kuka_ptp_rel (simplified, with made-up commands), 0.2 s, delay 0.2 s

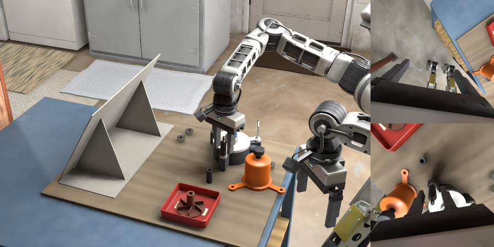R joints 116 47 -117 97 -74 81 17, 464 -237 99, 0 0 -100, 47 -88 0, 40. L joints 128 44 -108 96 117 -97 49, 434 213 233, 0 0 -100, 0 -100 0, 110. Torso joints 349. Base. Camera 949 946 963, -25 -81 -52, -95 30 -1

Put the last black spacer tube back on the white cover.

R: PTP_REL {A1 0.94, A2 -0.70, A3 0.98, A4 -1.21, A5 1.11, A6 1.73, A7 -0.86}
